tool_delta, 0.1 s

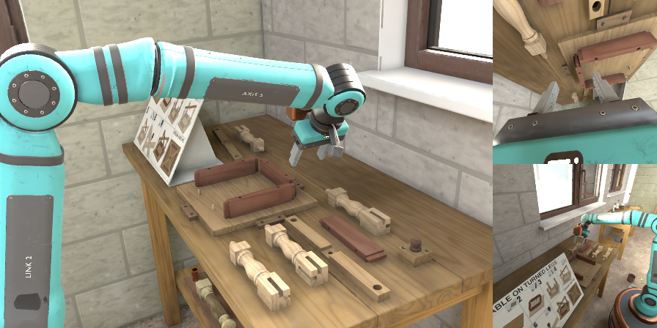R 115 426 1038, -23 82 52, -91 0 -41, 65. Base. Camera 570, -3 39 92, 100 7 0

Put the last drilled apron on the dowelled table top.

R567496463500497501500 B500500500
